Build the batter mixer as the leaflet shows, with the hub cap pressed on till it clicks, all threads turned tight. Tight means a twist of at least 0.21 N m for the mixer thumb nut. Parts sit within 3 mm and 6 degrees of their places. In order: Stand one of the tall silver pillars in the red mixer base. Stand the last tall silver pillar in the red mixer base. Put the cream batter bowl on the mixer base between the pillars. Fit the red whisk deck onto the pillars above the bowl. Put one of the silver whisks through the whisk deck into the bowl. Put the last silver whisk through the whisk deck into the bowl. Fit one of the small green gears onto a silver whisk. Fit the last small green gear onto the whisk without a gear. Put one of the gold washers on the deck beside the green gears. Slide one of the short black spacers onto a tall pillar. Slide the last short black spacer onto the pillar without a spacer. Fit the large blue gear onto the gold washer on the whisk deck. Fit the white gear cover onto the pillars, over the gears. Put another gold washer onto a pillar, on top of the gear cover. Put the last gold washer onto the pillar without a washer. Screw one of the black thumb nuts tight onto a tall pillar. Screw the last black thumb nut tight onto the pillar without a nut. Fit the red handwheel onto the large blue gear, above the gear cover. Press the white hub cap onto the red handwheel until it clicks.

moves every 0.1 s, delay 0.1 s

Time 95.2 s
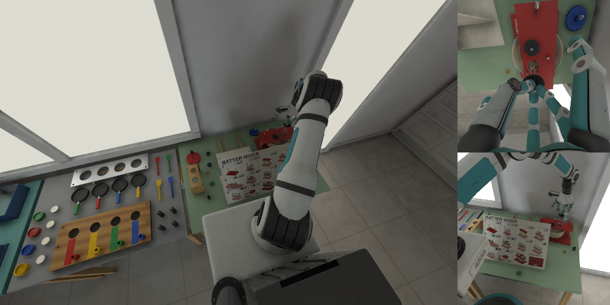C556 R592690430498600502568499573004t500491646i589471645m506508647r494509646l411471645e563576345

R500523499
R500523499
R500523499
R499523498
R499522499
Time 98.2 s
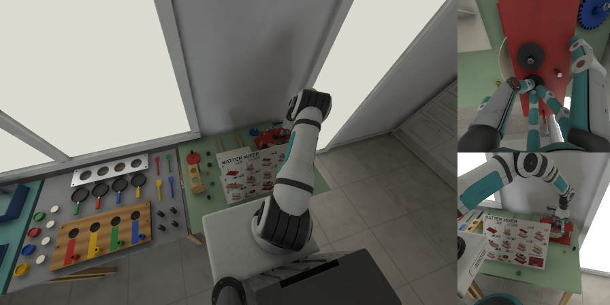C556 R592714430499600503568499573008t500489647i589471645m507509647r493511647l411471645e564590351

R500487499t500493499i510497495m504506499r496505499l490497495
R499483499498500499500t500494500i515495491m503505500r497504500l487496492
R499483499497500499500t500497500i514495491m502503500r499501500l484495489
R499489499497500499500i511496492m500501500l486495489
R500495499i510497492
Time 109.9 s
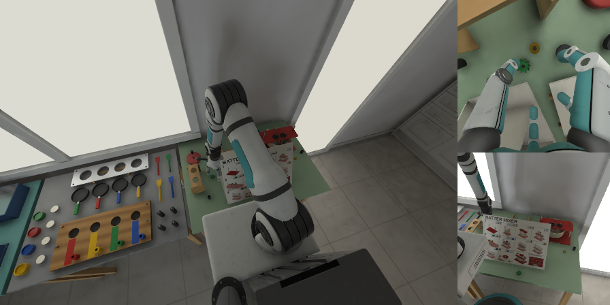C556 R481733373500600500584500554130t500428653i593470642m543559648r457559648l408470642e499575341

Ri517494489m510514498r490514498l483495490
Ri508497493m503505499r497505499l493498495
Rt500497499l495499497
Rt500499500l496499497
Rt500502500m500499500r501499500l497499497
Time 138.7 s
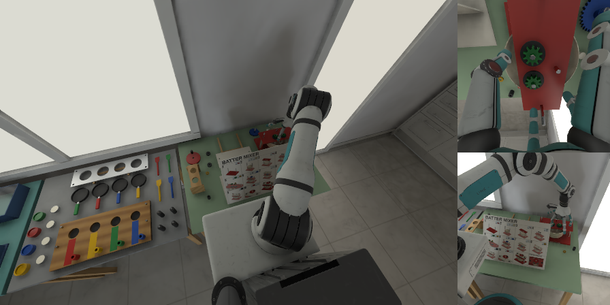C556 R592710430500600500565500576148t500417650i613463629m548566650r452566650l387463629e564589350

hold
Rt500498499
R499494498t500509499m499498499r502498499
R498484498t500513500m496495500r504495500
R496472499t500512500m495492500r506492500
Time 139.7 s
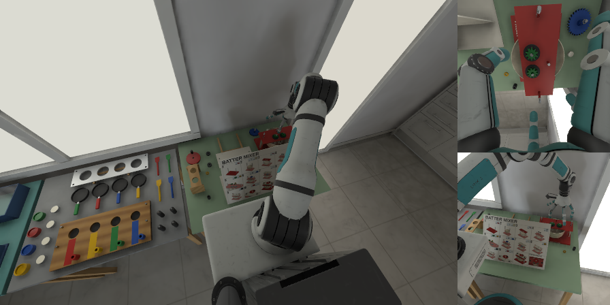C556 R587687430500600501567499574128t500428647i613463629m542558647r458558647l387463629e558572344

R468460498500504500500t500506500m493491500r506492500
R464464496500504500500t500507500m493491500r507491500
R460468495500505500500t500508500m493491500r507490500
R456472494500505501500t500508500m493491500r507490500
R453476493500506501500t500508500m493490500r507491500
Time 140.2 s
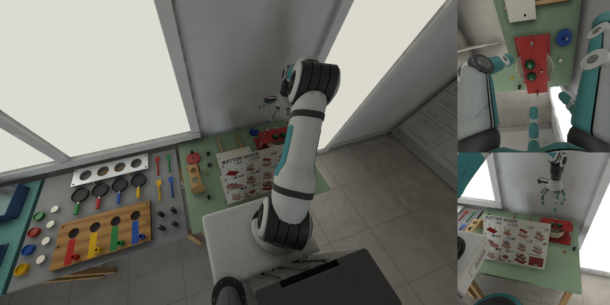C556 R568668428501600500572499569100t500438646i613463629m533545647r467545647l387463629e548559338

R451479491499506500500t500507500m493490497r507491498
R449482489499507500500t500508500m493490493r507490494
R448486486500507501500t500509500m494491491r507491491
R448489483500508501500t500511499m494492489r506491489
R448492480500508500500t500511495m494492492r506492491
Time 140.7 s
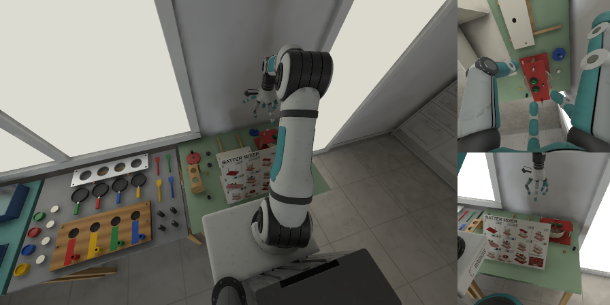C556 R541659423500600500580500560067t500451646i613463629m522530639r478530640l387463629e537551330

R449495478500508500500t500511491m494492495r506492495
R450498474500509501500t500511489m498497499r502497498
R453501471500509501500t500510491m498497500r502497500
R455504467500509500500t500510495m498497500r502497500
R458506464500509500500t500508498
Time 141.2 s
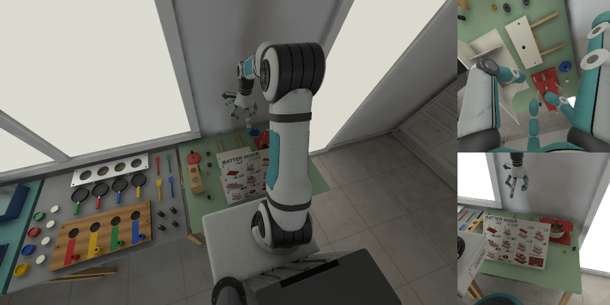C556 R515658410501600500589499546042t500468634i613463629m516522633r484523633l387463629e527544321

R461508461500509501500t500497503m499498499r501498499
R465509458500509501500t500498500i497501503m498497498r502496498l504501503
R469511455499509501500t500497499i500501500m499500500r500499500l500500499
R473513453499509501500t500503498i500500499m500500501l499500499
R476515452500509500500t500503499
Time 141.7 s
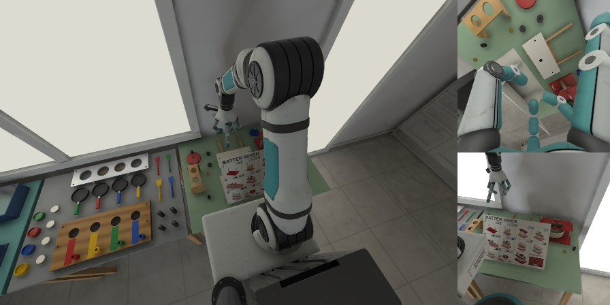C556 R495664389500600500595500530036t500470633i611464631m514519632r486519632l389464630e521539311

R480516450500509500500t500505498i501499498m499498499r501499499l500500501
R484517449500508501500t500502500i503499497m500501500r500501500l500500501
R488519449499508501500t500502500i502499498m500501500
R490521449499507501500
R492523450500507500500t500501500l499500499
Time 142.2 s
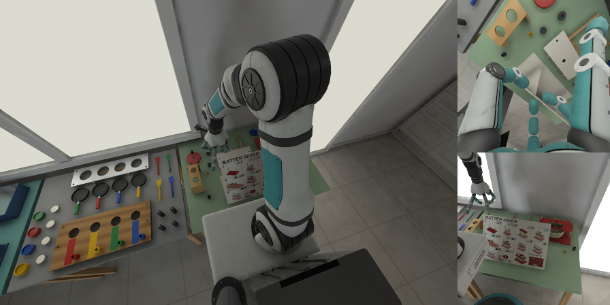C556 R485673363500600500599500515033t500475632i608465633m514520632r486520632l388464630e518535302

R495525450500507500500l498499498
R498527451500507501500i504499496
R500529453499506501500
R501532454499506500500
R502534456500505500500
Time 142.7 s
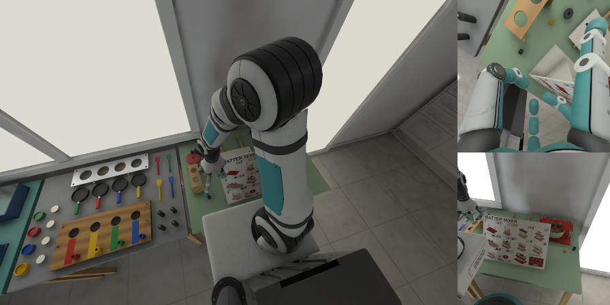C556 R482688337501600500600499502033t500475632i608465633m514520633r486520632l387463629e512536300

R503536460500505501500
R504537463500504501500
R504539466500504501500
R503541469499503501500
R504544474499503500500
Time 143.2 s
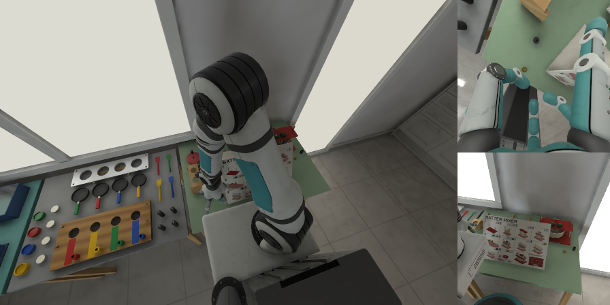C556 R483709317500600500600500494033t500475632i608465633m514520633r486520632l387463629e493547307

R504547479500503500500
R503548484
R502549489
R503544493
R503534496500501501500
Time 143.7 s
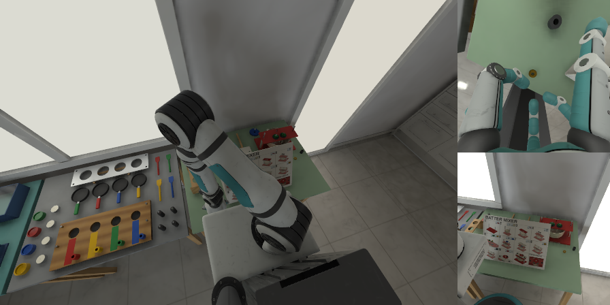C556 R485735308501600500600499491033t500475632i608465633m514520633r486520632l387463629e473573316

R502522498
R501510499
hold
hold
R501499499
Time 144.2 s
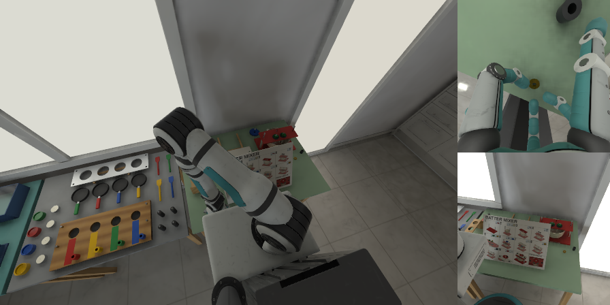C556 R485743307500600500599500490033t500475632i608465633m514520633r486520632l387463629e470580318

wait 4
R502499500
hold
hold
hold
R502505500
R502510499500499500500
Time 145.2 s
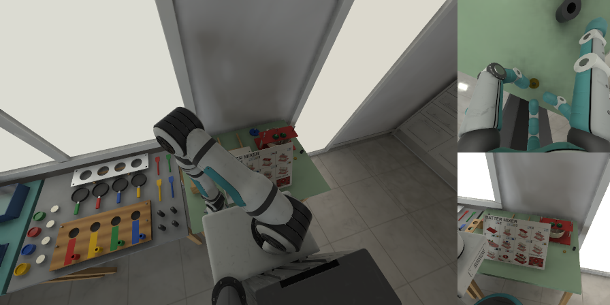C556 R485743307500600500599500490033t500475632i608465633m514520633r486520632l387463629e470581318

R502514499
R501514500
R501509500
R501503500
R501501499
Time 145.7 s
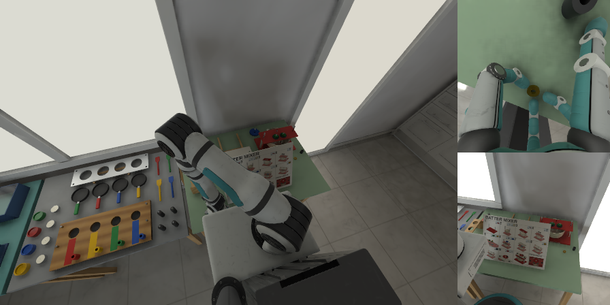C556 R485749307500600500600500491033t500475632i608465633m514520632r486520632l387463629e468587320

Ri504499496
Ri505499496m501500500
Ri505498495
Rt500501501i505498495m500499501r500499501
Rt500505501i503499497m497496501r502496501
Rt500508501m495493501r504493501
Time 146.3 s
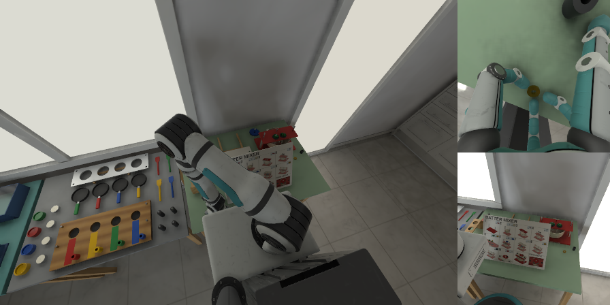C556 R485749307500600500600500491032t500476632i610464631m514520632r486520632l387463629e467587320

Rt500507500r504494500
Rt500505496i501500499m497495496r504495496l502501502
Rt500511491i498501502m494491492r507491492l505502504
R501499500t500509493i496501503m495493494r505493494l506502506
R501490500t500507496i496501504m496494497r504495497l506502505
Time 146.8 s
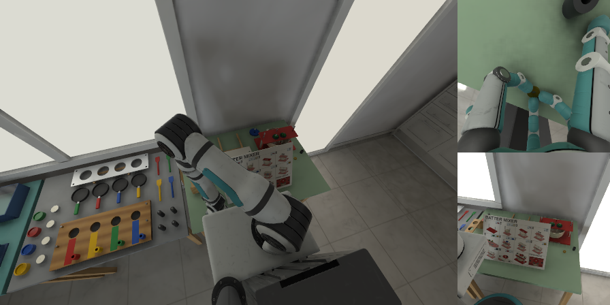C556 R485749307500600500600500491017t500484631i610465632m510513631r490513631l390464632e468587319

R501480502t500508495i496501504m496494496r505494496l506502505
R500466509500499500500t500509494i495502504m495493495r505493495l506502505
R500456516500498500500t500509494i496501503m495492494r506492494l505502504
R500451521500498500500t500510493i498501501m494491493
R500451522500498500500i501500499r507492493l501500500
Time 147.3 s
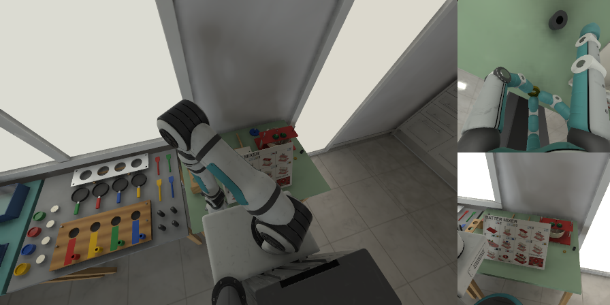C556 R485734312500600500600500493016t500485632i601467639m509513632r490513632l398467639e479567318

R500453523500498500500t500511491r507491492l501500500
R501455523500497500500i502499498m494490492r508491492l503501501
R503455525500497499500t500512491i502499499l506502504
R505454528500497499500l507502504
R508455531500497500500t500511491i502499499l507502504
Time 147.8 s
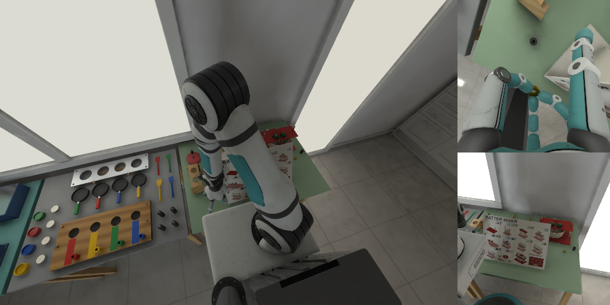C556 R485709325500600500600500497016t500485632i599468641m509513632r490513632l403468641e501545310

R510456532500497500500
R513459534500496500500t500510492l504501502
R517462535500496500500m494491492l503501501
R521466537500496499500r507492492
R524469539500495499500
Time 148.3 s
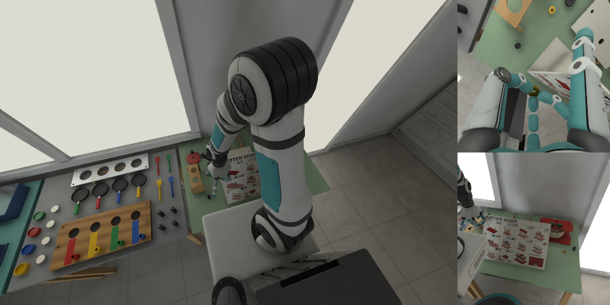C556 R491687343499600500600501504016t500485632i598468641m509513632r490513632l410471645e519535301

R527474541500495500500
R529479541500495500500
R532484542501494499500
R533488542501494499500
R534491542500495500500
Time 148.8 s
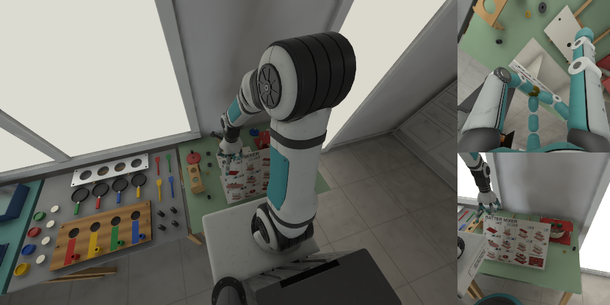C556 R506675365500600500599500514016t500485632i598468641m509513632r490513632l411471645e527535304

R534493542500495500500
R534496543501494499500
R533499543501494499500
R533502543501494500500
R534504542501494500500
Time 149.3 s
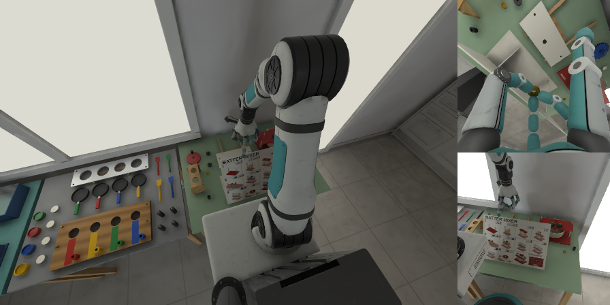C556 R524674388500600500597500524016t500485632i598468641m509513632r490513632l411471645e532541317

R536507540500495500500
R536511539500495500500
R537514537501494499500
R538516535501494499500
R539517533501495500500
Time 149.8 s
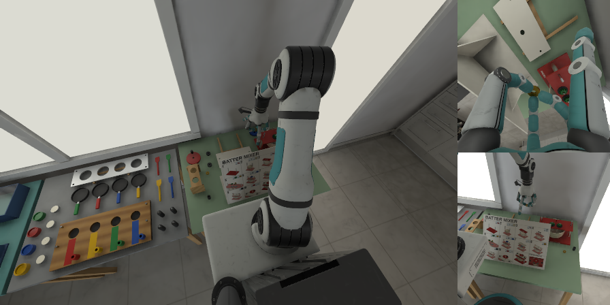C556 R543679409500600499594500535016t500485632i598468641m509513632r490513632l411471645e540553333

R539519532501495500500
R540521530501495500500
R540522528501495500500
R540523527501495499500
R540523527501495499500
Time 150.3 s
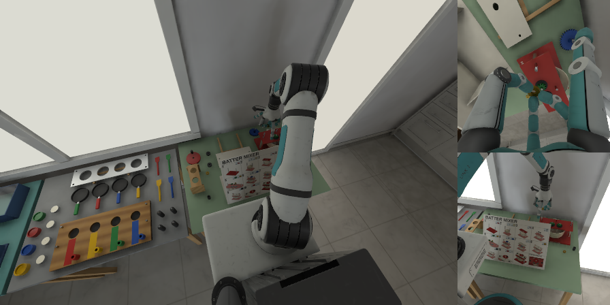C556 R564691426499600500590501543016t500485632i598468641m509513632r490513632l411471645e550571346

R539525525501495500500
R537525523501495500500
R527523516t500510493m495491493r508492492
R516519509500498499500
R507512504
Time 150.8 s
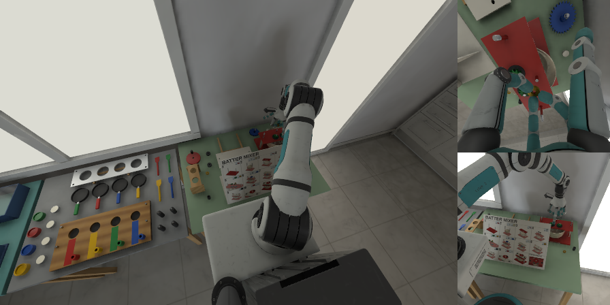C556 R582704438499600500587501550016t500485632i598468641m509513632r490513632l411471645e558591353

hold
R499500499501500500500r507493493
Rt500509492
hold
hold
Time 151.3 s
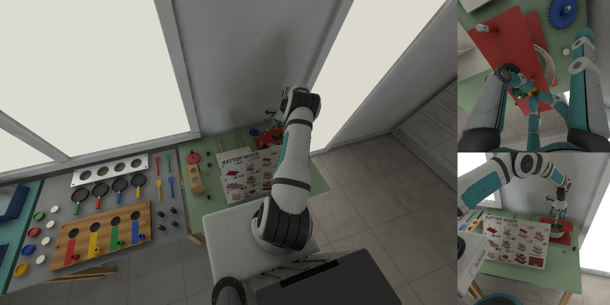C556 R583706439500600500586500551016t500484632i598468641m510513632r491513632l411471645e559593353

hold
hold
R498498498
hold
hold
hold
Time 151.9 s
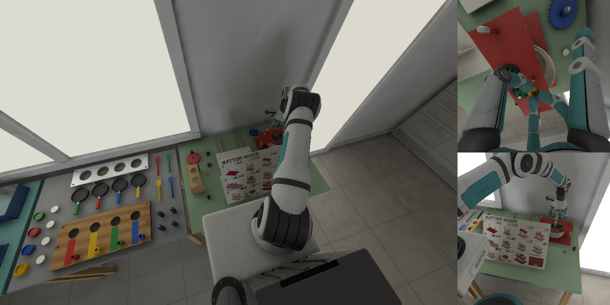C556 R582706439500600500586500551016t500484632i598468641m510513632r491513632l411471645e559592353

R500500498
R499502498
R499504498499500499500
R499505499498500499500
R499505499498500499500
R500504499499500499500
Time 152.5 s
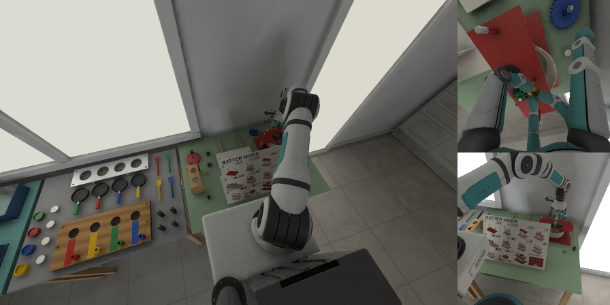C556 R582709438501600498586500551016t500484632i598468641m510513632r491513632l411471645e558595354

R500504498499500499500
R500504499
R499504499
R499505499
R499505499
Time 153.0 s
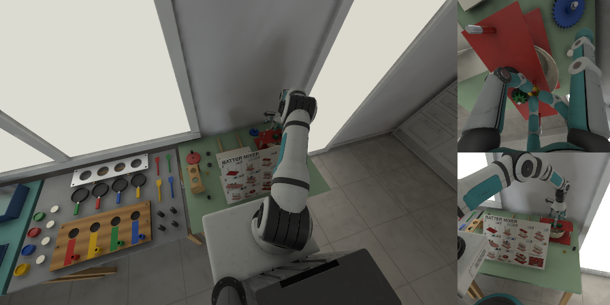C556 R582711438502600497586500551016t500484632i598468641m510513632r491513632l411471645e558598355

R500505499
R500504499
R500504498
R499505498
R499505499
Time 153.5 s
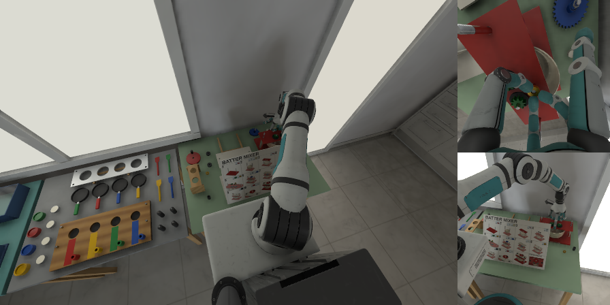C556 R582715438502600497586500551016t500484632i598468641m510513632r491513632l411471645e558600355

R499505499
R500505499
R500504499
R500504499
R499504499
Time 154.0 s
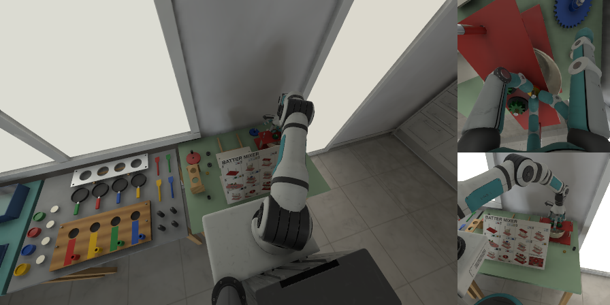C556 R582718438502600497586500551016t500484632i598468641m510513632r491513632l411471645e558603356

hold
hold
Rt500511492
Rt500509493i501500499m495492494r506494494
R500500498t500504498i501500500m498497498r503497498
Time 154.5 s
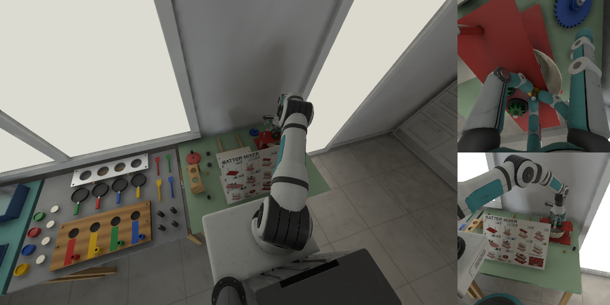C556 R582718439502600497586500551016t500484632i598468641m510513632r491513632l411471645e558603356

Rt500499500m501500500r500499500
Rr500501500
Rt500499500m501501500r499501500
Rt500498500i499500501m501502500r499502500
R499499499t500497500m501503500r498503500
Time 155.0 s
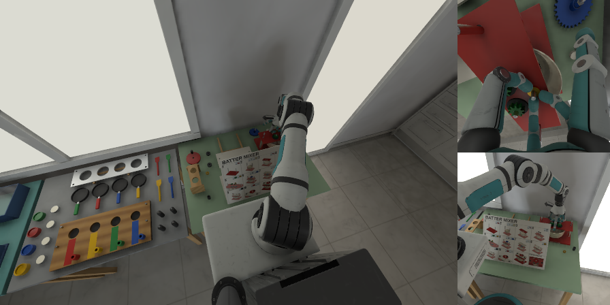C556 R582719438502600497586500551018t500483632i599468641m511513632r490513632l411471645e558603356

R499491498t500493500i503499498m504506500r496506500l494498497
R498480498t500493501i508497494m504507501r496506501l488496493
R493468496500496500500i507498495m503505501l487496492
R486460492500492500500i506498495l487496492
R476458487500486500500i505499496l490497493
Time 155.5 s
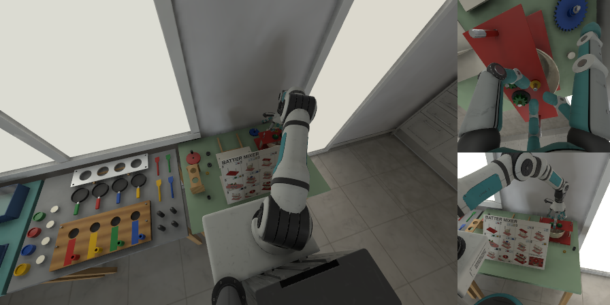C556 R579707437502600497583500555033t500475633i605466636m514520633r486520632l398467637e556592353

R468461482499481500500l492497494
R461468478499476501500i505499496l494498494
R456473475499473501500i504499497l495498496
R454478472499471501500i504498496l497499497
R454482470499470501500i504498496
